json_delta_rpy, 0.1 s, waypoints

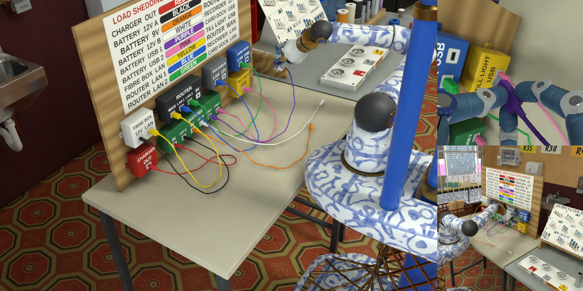R 513 -242 192, 71 -14 -68, -67 16 -73, 11, tips 0 -11 142, 13 6 145, -13 6 145. Base. Camera -273 1089 975, 52 -61 -60, -80 -60 -8

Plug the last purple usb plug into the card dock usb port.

{"arm": {"position": {"x": 51.5, "y": 2.1, "z": -9.4}, "rotation": {"roll": -0.4, "pitch": -2.4, "yaw": 3.9}, "grip": 0.06, "thumb": {"thumb_x": 0.0, "thumb_y": 3.2, "thumb_z": -1.2}, "index": {"index_x": -28.0, "index_y": -7.0, "index_z": -17.0}, "middle": {"middle_x": 28.0, "middle_y": -6.1, "middle_z": -17.5}}, "base": {"forward": 0.2, "left": 0.0, "turn_left": 0.0}}
